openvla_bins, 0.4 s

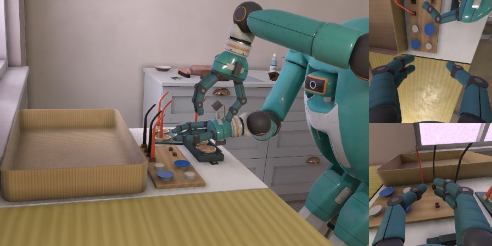R -15 37 1154, -98 15 -15, -19 -29 94, 13, tips 0 -16 145, 12 15 147, -12 15 147. L 74 -28 1005, -32 92 22, 90 22 37, 64, tips 0 41 145, 12 -40 146, -12 -40 147. Base. Camera 432, 7 -96 -28

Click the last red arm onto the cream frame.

109 136 106 128 128 128 26 128 128 128 128 128 128 128 128 128 128 128 128 128 128 128 130 128 128 128 128 128 128 128 128 128 128 128 128
